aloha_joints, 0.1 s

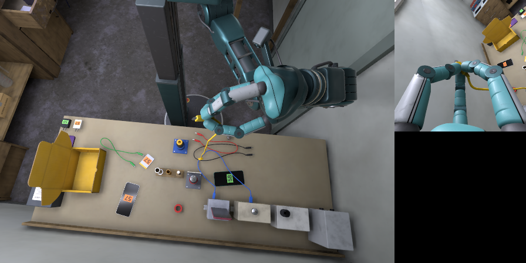R joints 61 79 81 -108 -73 -159, 75 -482 747, -91 -29 -31, 29 9 -95, 3, tips 0 -7 149, 9 5 151, -10 6 151. Torso joints 737. Base. Camera 61 -615 1072, -1 30 -95, 100 8 1
[1.063, 1.371, 1.410, -1.892, -1.277, -2.767, 0.02, 0.000, -0.007, 0.149, 0.009, 0.005, 0.151, -0.010, 0.006, 0.151, 0.737, 0.000, 0.000, 0.000]

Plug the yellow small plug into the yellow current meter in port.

[1.064, 1.371, 1.402, -1.893, -1.278, -2.760, 0.00, 0.000, -0.005, 0.148, -0.004, 0.003, 0.145, 0.003, 0.004, 0.145, 0.737, 0.043, -0.002, -0.092]
